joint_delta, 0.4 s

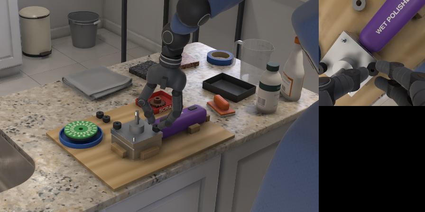R joints 136 25 -120 124 -54 23 -28, 619 -25 1026, 10 10 -99, -79 -59 -14, 10, tips 0 -17 176, 15 16 178, -15 16 178. Torso joints 568. Base. Camera -369 880 1784, 65 -60 -47, -66 -75 4

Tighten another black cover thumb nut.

R525488470503537508052499t500501500i500500500m500500500 T499 B500500500
